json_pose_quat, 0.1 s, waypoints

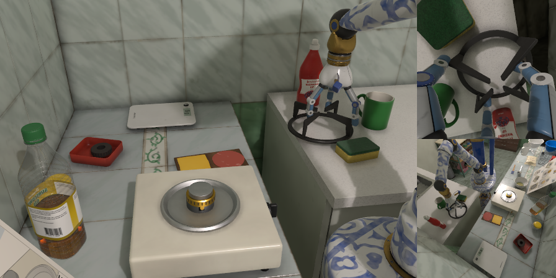R 486 -199 70, 0 1 -100, 98 20 0, 111, tips 0 -77 145, 48 31 148, -48 30 148. Camera -135 630 552, 72 -48 -50, -56 -83 -1
{"arm": {"position": [0.486, -0.199, 0.070], "rotation": [0.002, -0.633, -0.774, -0.004], "gripper": 0.111, "thumb": [0.000, -0.077, 0.145], "index": [0.048, 0.031, 0.148], "middle": [-0.048, 0.030, 0.148]}}

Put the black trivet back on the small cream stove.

{"arm": {"position": [0.486, -0.199, 0.076], "rotation": [0.002, -0.635, -0.772, -0.005], "gripper": 0.095, "thumb": [0.000, -0.050, 0.149], "index": [0.048, 0.014, 0.147], "middle": [-0.048, 0.012, 0.147]}}
